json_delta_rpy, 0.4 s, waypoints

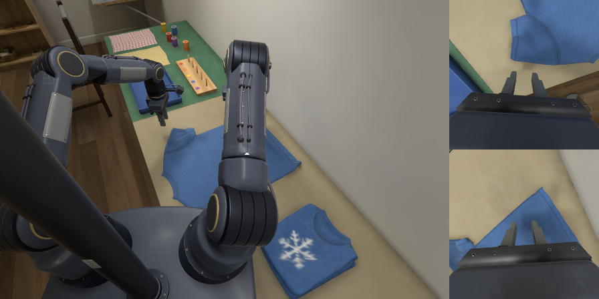R 666 -239 871, 13 -8 -99, -13 -99 7, 32. L 614 68 872, 0 0 -100, -100 10 0, 32. Base. Camera -157 -172 1559, 66 0 -75, -2 -100 -2

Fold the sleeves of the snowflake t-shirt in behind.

{"right": {"position": {"x": 17.6, "y": -29.1, "z": -12.1}, "rotation": {"roll": 1.2, "pitch": -2.2, "yaw": -27.2}}, "left": {"position": {"x": 2.9, "y": -15.3, "z": -10.8}, "rotation": {"roll": 0.0, "pitch": -0.1, "yaw": -1.8}}, "base": {"forward": 0.0, "left": -0.1, "turn_left": 0.0}}
